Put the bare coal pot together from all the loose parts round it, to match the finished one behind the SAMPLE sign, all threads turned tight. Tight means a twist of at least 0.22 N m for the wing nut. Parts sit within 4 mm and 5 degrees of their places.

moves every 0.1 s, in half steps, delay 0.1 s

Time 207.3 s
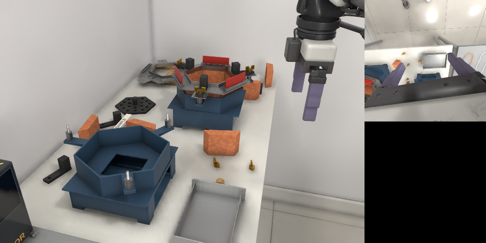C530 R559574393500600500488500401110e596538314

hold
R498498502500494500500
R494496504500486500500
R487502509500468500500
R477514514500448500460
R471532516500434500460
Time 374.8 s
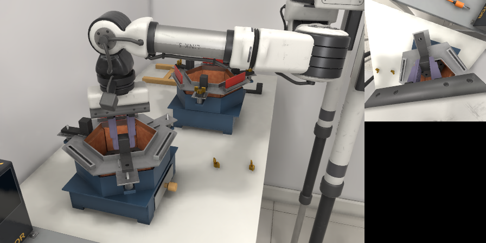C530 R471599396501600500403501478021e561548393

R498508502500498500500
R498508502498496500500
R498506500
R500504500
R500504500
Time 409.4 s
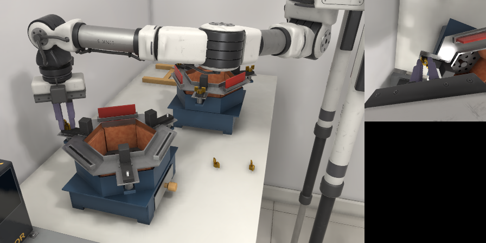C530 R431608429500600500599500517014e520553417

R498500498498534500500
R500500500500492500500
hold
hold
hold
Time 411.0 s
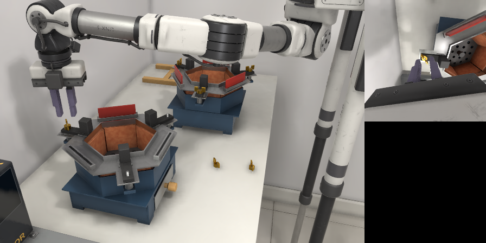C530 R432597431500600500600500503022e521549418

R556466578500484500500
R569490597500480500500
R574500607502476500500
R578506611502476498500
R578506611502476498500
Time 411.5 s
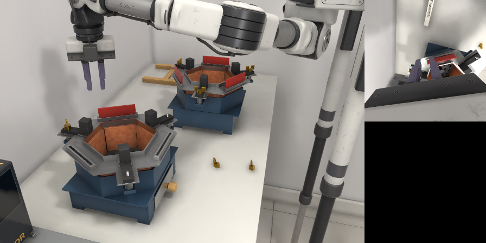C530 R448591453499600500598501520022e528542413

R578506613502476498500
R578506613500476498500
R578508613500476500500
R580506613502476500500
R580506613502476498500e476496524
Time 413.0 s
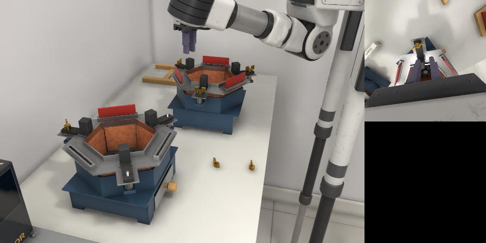C530 R511596540500600500566501576022e507536447

R571538601502478500500
R569556597502478500500
R567568596502480500500
R565574592502480500500
R563576592502480500500
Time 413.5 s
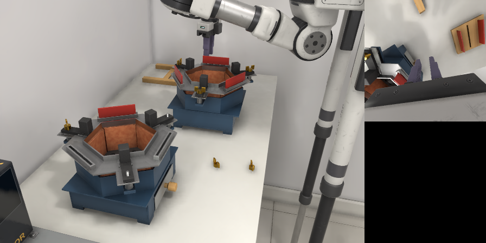C530 R529609565500600500550500587022e501536478

R563576592502480500500
R562576590502480500500
R558574584500482500500
R551570575502484500500
R536556554502488500500
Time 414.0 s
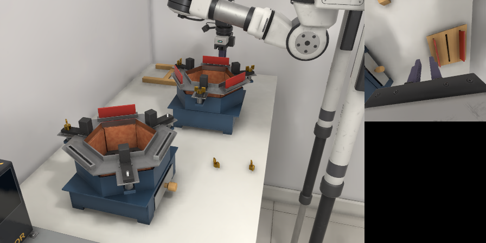C530 R546629588500600499534501594022e504545509

R520538533502492500500
R507518516
hold
hold
hold
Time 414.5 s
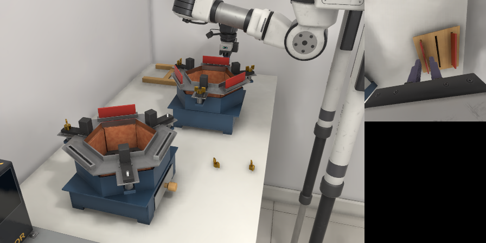C530 R550635594500600500530500595022e507550519

hold
R502508498
R502518498498500498500
R502526498
R502528500
R502522500
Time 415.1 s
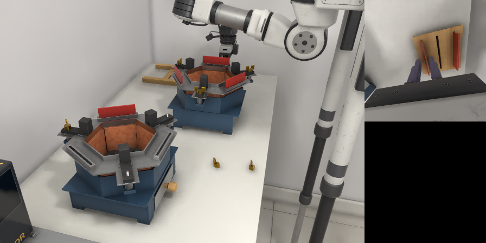C530 R550639594501600499530501595022e507552519

R500516500
hold
R500504500
hold
R500500498500500500478
hold
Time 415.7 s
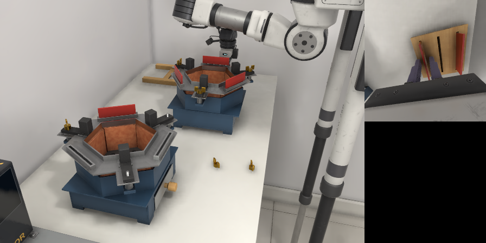C530 R550642594500600499530501595022e507554520

R500500500
hold
hold
hold
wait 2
R500488500
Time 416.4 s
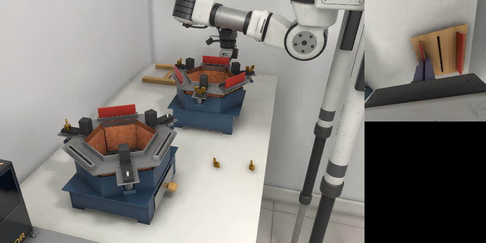C530 R550642593500600499530501595003e507554520

R500474500
R498462496
R493456488500502500500
R480438471
R469424452500504500500e482460437
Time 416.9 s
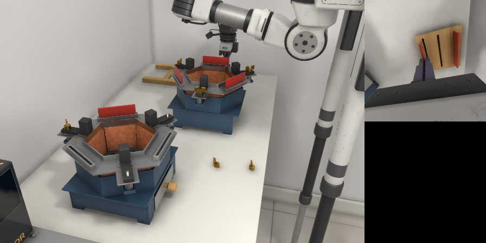C530 R549634592501600499531500595003e507550518

R455416431498506502500e478454415
R448418419498506502500
R446420412498506500500
R445422408496508500500e490466386
R445422408496508500500e490494386
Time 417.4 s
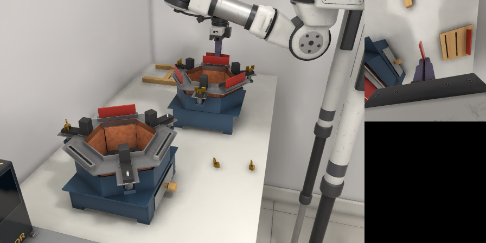C530 R537612573499600499535501594003e502538495

R443422408498508500500e496500386
R443428406498508502500e506490385
R443436402496508502500e516486387
R439452396496508502500
R434470392498508500500
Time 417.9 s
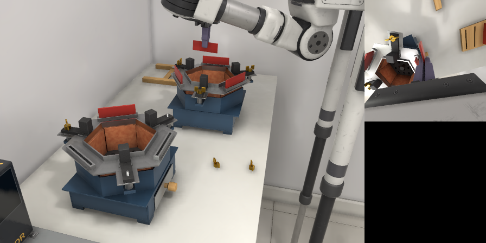C530 R523595551498600498541503591003e502535464

R434484386498508500500
R434494384498508502500
R434498384496508502500e552510390
R434500382496510502500e559512398
R436500382498510502500
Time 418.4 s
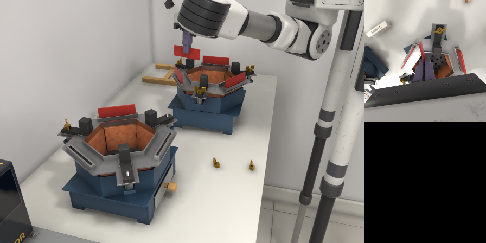C530 R504591518496600497549505587003e512538433

R436502382498508502500
R435500380498508502500
R438500382498508502500
R440500382498508502500
R440500382498510502500e559506454
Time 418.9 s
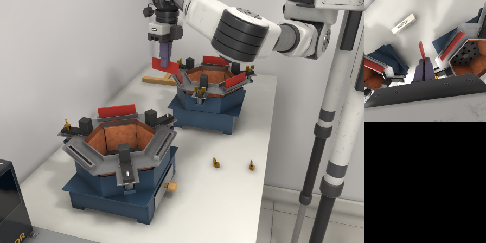C530 R488591488494600496556506583003e529545411

R439500380498510502500
R439500380498508504500
R442500382498508504500
R442500382498510504500
R441500380498510502500
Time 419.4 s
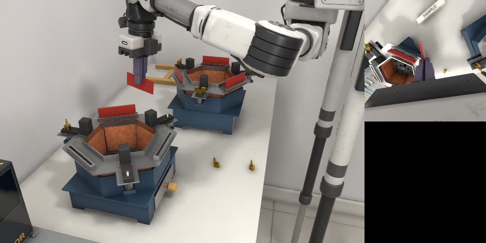C530 R472591457492600496562508578003e542549400

R441500380498508502500
R441500380498508502500
R444500382498508504500
R446504382498510504500
R446510384498510504500
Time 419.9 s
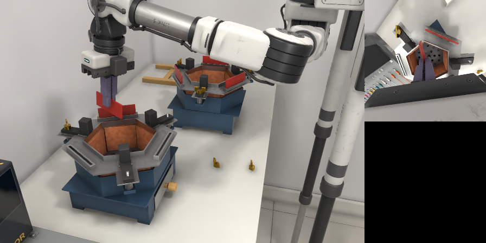C530 R457592425490599496568510573003e546551398

R451524395498508504500
R458536411498506502500
R471538436498504502500
R481530463498502502500
R491518487
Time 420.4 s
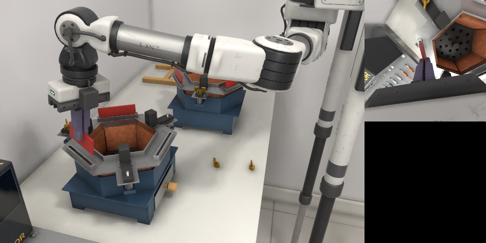C530 R447599402488599496572511568003e543555399

hold
hold
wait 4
R498498502
hold
hold
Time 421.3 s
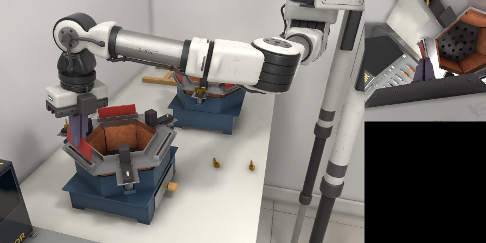C530 R446601401488599496572512568003e542556399

hold
R500502500
R498506500
R496510498
R498510498
R500508500
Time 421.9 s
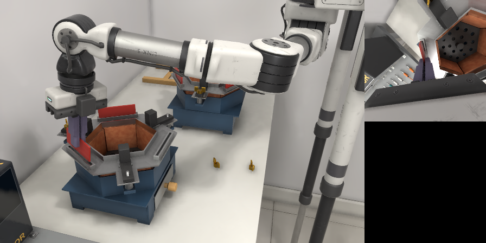C530 R445602401488599496572512568003e542557399

R502504502
R504502504
R504502502502500498500
R504502500506500496500
R502502498509500491500
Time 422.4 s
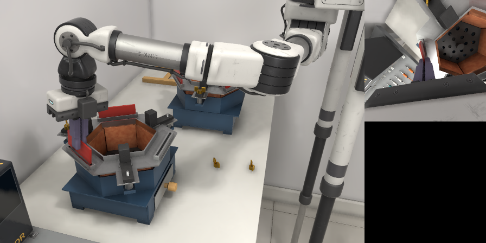C530 R446603401488599496572512568003e542557399

R502504496509500487500
R500506496507500485500
R498506498503500488500
R498508500497500492500
R498510500496500494500
